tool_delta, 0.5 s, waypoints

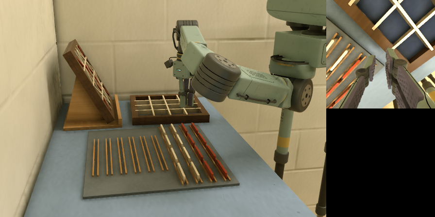R 79 374 1177, 0 100 0, 61 0 79, 18. Base. Camera 1281, 0 32 95, 100 0 0

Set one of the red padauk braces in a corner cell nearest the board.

R441461512500499570499
